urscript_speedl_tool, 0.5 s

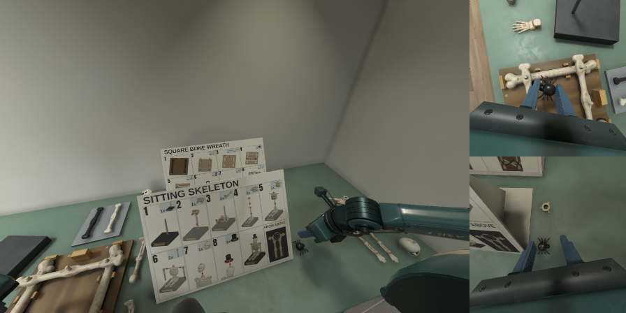R 242 488 302, -21 90 37, 85 -2 52, 48. L -510 458 81, -44 90 6, 14 0 99, 30. Base. Camera 570, 0 55 84, 100 0 0

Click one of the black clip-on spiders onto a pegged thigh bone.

speedl(in_tool([0.000, 0.000, 0.000, 0.00, 0.00, 0.00]), a=5) # right
rq_move(143) # right
speedl(in_tool([0.017, -0.088, 0.017, 0.30, 0.01, -0.60]), a=5) # left
rq_move(255) # left
set_base([0.000, 0.000, 0.000])
